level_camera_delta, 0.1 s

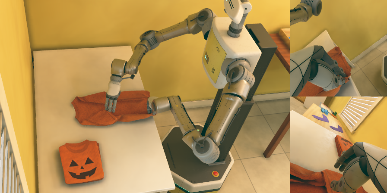R 2 1498 1309, -4 97 -22, -18 -22 -96, 32, tips 15 26 134, 25 75 136, 7 75 135, -11 75 131. L 233 1526 1325, -2 100 6, 19 7 -98, 0, tips 17 -43 134, 26 -54 136, 5 -52 135, -11 -51 131. Base. Camera 2365, 9 72 68, 99 -12 0

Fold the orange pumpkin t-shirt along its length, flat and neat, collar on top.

R477508505503493500501t500500501i500500500m500500500 L500500500500500500501t505462480i493523488m500511494r500501500
